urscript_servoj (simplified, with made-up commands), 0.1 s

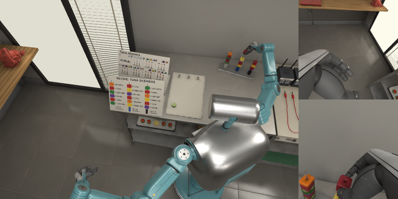R joints 47 60 -1 65 49 -72 39, 548 -645 237, 36 28 -89, 61 -80 -1, 12, tips 15 27 124, 15 64 125, 6 45 63. L joints 110 115 -68 70 102 -96 36, 218 684 340, 37 -64 -67, -52 -74 42, 36, tips 15 -21 125, 21 -72 126, 4 -72 125. Torso joints 353. Base. Camera -176 470 1433, 49 -19 -85, -45 -89 -6
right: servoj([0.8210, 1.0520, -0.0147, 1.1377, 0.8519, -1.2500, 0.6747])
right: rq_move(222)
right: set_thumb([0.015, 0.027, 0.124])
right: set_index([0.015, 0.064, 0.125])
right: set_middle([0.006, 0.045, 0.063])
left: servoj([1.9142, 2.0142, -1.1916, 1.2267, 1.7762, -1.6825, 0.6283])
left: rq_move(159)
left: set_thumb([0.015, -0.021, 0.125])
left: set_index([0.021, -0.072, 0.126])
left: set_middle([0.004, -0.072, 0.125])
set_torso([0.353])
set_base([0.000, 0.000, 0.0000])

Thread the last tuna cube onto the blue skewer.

right: servoj([0.7711, 1.0422, 0.0023, 1.1377, 0.8542, -1.2119, 0.6743])
right: rq_move(255)
right: set_thumb([0.015, 0.039, 0.121])
right: set_index([0.017, 0.053, 0.122])
left: set_thumb([0.015, -0.022, 0.125])
left: set_index([0.021, -0.073, 0.126])
left: set_middle([0.005, -0.073, 0.125])
